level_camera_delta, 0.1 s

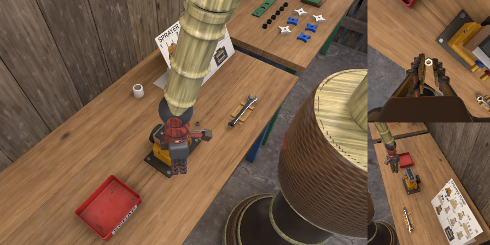R -19 769 409, 1 100 0, -10 0 99, 16. Camera 902, 0 80 60, 100 0 0

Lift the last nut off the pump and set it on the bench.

R505543492500558501491
